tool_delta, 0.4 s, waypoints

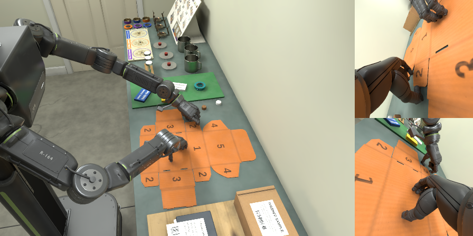R -25 875 712, 1 100 0, 36 -1 93, 55, tips 13 4 104, 17 71 105, 4 71 105, -10 74 102, -24 76 91. L 63 885 893, 40 91 7, -65 23 72, 19, tips 14 -17 90, 14 -61 91, 5 -36 63, -8 -34 55, -18 -33 50. Base. Camera 889, -1 69 72, 100 2 0

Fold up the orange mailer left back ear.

R500499514501501499497t500504500i500501500m500501500r500501500 L501489490501501502487t506498500i500500499m500500500r500501500l501500500 B500500500
